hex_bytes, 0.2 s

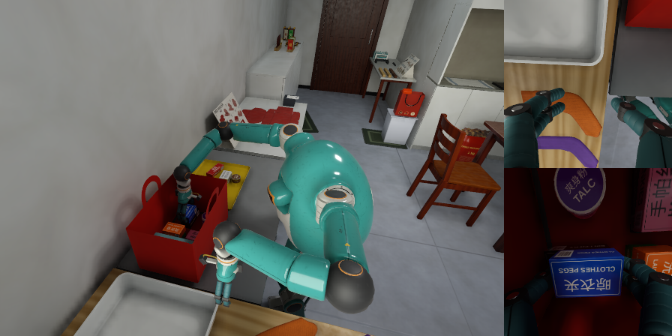R -286 920 940, 0 100 0, -25 0 -97, 83, tips 0 -51 145, 12 49 146, -12 48 147. L -48 755 455, 0 100 0, 25 0 97, 68, tips 0 43 146, 12 -42 147, -12 -42 147. Base. Camera 986, 2 57 82, 100 -3 0

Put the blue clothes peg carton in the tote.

7FF8037F78008008004AC8007437FC8008997FE8008A67FF80080080080080080075C800800800800800800800800800800800800
